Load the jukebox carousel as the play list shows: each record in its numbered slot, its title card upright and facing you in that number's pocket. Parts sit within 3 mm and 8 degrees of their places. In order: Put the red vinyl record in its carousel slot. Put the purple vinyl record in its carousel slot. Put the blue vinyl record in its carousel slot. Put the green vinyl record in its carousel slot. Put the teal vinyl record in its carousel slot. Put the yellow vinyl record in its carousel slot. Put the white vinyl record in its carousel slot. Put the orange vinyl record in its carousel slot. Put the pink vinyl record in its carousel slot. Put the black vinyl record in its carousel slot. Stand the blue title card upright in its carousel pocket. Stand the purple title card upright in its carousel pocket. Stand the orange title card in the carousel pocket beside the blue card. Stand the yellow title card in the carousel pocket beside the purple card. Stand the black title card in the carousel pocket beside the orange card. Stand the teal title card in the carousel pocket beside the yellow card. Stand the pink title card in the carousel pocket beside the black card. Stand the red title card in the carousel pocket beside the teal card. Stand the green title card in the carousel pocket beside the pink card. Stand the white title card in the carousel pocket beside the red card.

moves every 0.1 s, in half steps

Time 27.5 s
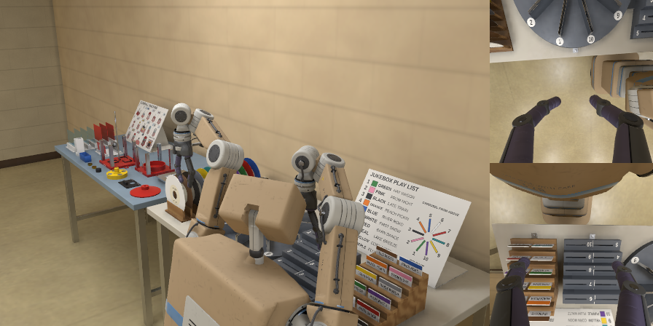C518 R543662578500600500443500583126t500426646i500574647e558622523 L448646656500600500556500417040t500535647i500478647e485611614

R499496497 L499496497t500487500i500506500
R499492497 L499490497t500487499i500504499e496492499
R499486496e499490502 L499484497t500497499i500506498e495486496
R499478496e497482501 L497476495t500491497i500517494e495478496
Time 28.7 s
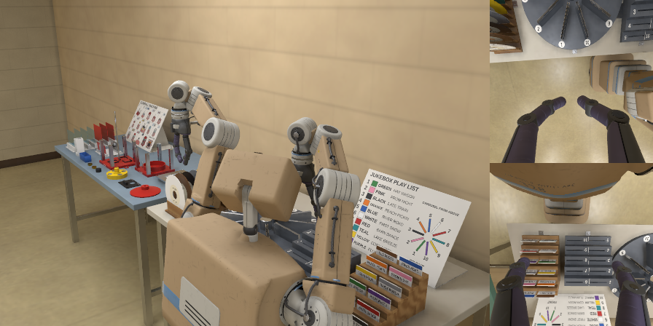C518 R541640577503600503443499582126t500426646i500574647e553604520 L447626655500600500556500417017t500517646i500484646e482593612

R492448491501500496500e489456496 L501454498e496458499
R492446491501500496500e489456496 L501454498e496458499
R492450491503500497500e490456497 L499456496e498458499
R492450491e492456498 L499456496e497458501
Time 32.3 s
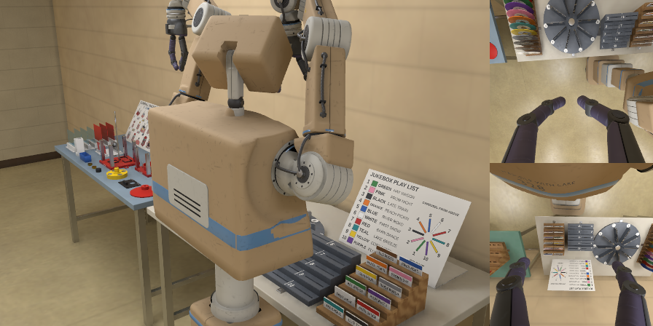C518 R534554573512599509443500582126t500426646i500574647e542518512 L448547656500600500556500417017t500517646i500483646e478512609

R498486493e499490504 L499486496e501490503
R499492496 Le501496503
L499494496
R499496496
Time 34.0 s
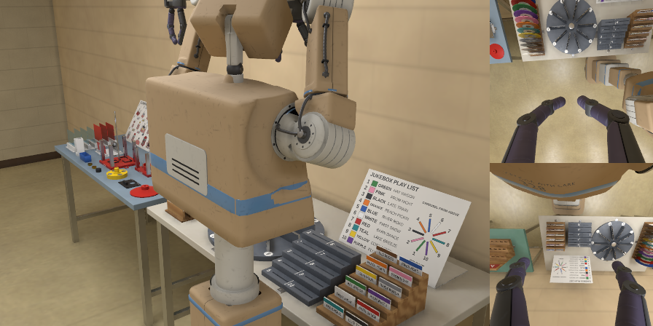C518 R534533573512599509443500582126t500426646i500574647e543499512 L448526656500600500556500417017t500517646i500483646e478493608

R499454496e501458504 L499452496e501458504
R499454496e499458504 L499452496e501458504
R499456496e499460504 L499456496e503458505
R499460496e499460504 L499460496e503460505
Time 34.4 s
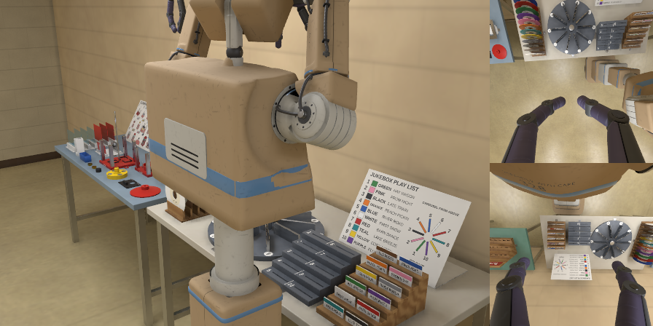C518 R534524573512599509443500582126t500426646i500574647e543490512 L448517656500600500556500417017t500517646i500483646e478484608

R499470496e499462502 L499470496e501460504
L499484496e499478504
hold
hold
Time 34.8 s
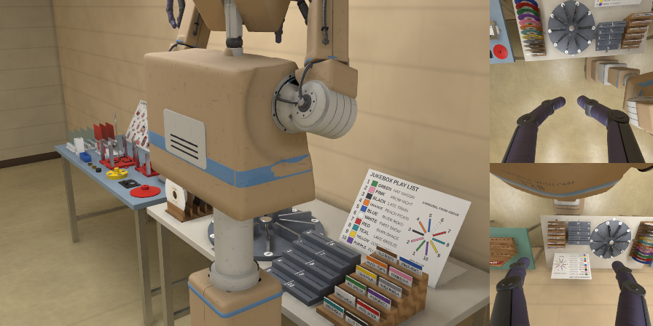C518 R534521573512599509443500582126t500426646i500574647e542485512 L448514656500600500556500417017t500517646i500483646e478479608

L499496496
R500496494
hold
L497498495499500502500
L492500498499500504500
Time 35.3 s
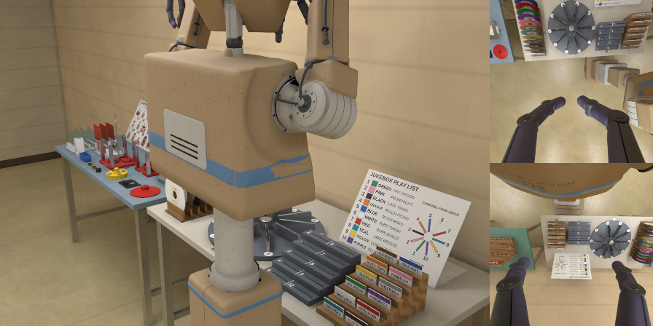C518 R534521573512599509443500582126t500426646i500574647e542485512 L448514656500600500556500417017t500517646i500483646e478479609

L487504502496502507500
L480508504494502511500e508512528
L471514505491504514500e511518537
L465516505488504517500e513522544
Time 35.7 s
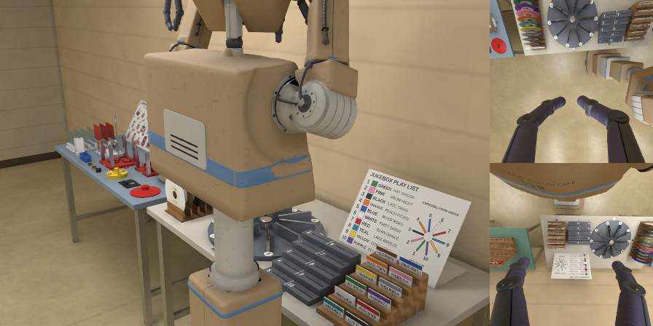C518 R534521573512599509443500582126t500426646i500574647e542485512 L444517657493600495555500417017t500517646i500483646e479481613

L456518507484504522500e513528551
L448518504481506525500e515534557
L441516500476506528500e515542564
L436512496472508533500e515550570
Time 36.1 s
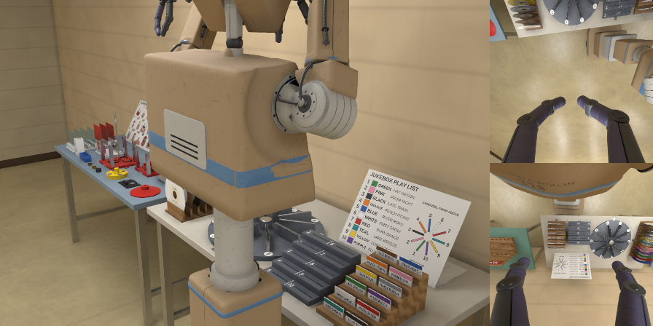C518 R534521573512599509443500582126t500426646i500574647e542485512 L433521659476596483552498415017t500517646i500483646e482487624

L431504492467508536500e514560574
L427494487462506540500e509568575
L427482480455506542500e505578575
L430466475448506544500e499588575
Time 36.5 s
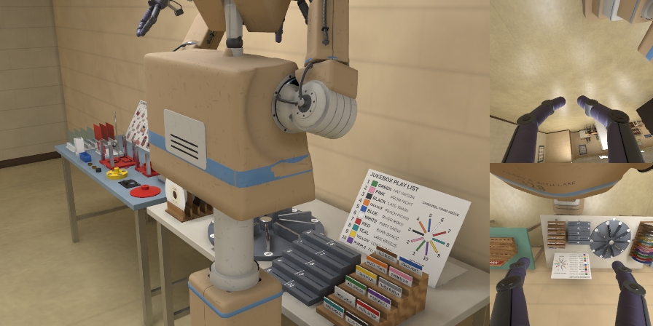C518 R534521573512599509443500582126t500426646i500574647e542485512 L417520656451578461550488414017t500517646i500483646e484500639

L440450472443502545500e492594571
L451432469437498545500e481602570
L469412471430492547500e471608564
L493394477423486549500e460614557
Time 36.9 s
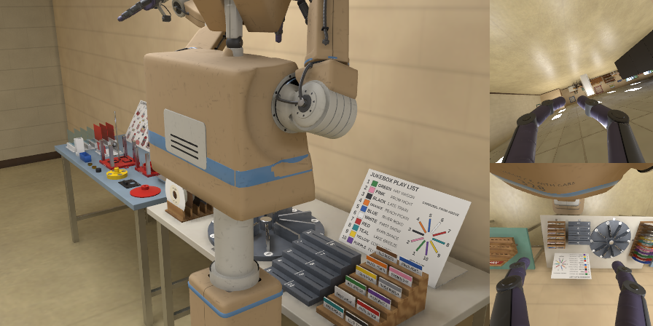C518 R534521573512599509443500582126t500426646i500574647e542484511 L407506651433536435557468424018t500517646i500483646e481519652

L523384487421478548500e451612547
L558378498419470547500e439610539
L594382516419458549500e427606529
L627398535420448552500e415596521
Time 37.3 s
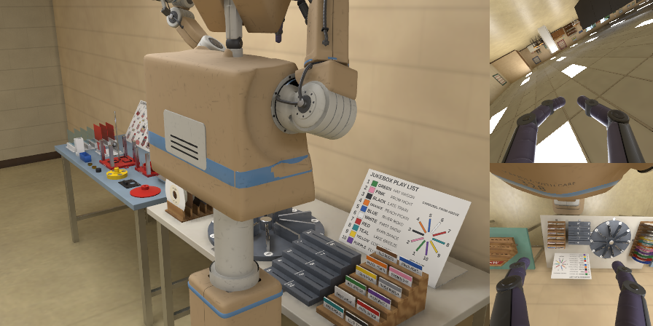C518 R534521573512599509443500582126t500426646i500574647e542485511 L418480651447472420582458461018t500517646i500483646e470540660

L652424550431438551500e406578509
L647452519462436546500e403542502
L623474464500444544500e399500499
L592494431524456542500e400474490
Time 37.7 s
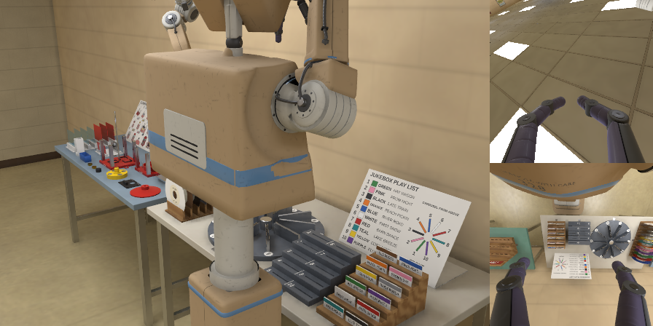C518 R534521573512599509443500582126t500426646i500574647e542485511 L449468655496440420598482508018t500517646i500483646e453549661

L576514434527462540500e400466484
Re499504510 L580530461520458534500e404468477
L609544494519438525500e412474473
L631566524524422516500e423480473
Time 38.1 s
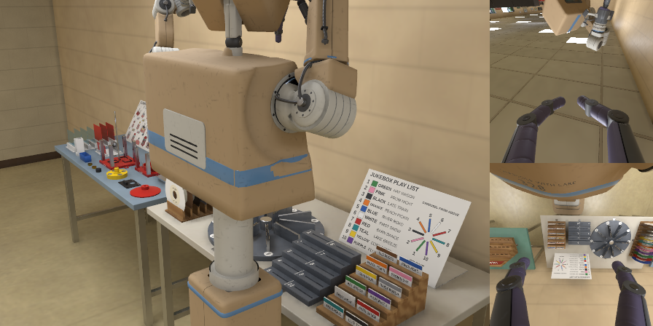C518 R534521572512599509443500582126t500426646i500574647e543485512 L469474648536456418592501539018t500517646i500483646e435543657

L625592543531418514500e434482470
L605624558541420517500e433486468
L571648565547428524500
L540668566551438529500
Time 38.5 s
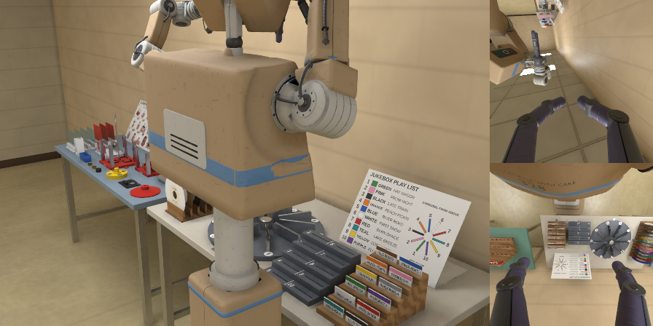C518 R534521573512599509443500582126t500426646i500574647e543484512 L492499662579481441559494581018t500517646i500483646e423541652

L508682559553448532500e440500459
L483692551551460538500e443504460
L473744550535466562500e455506464
L467792548508468591500e479500481
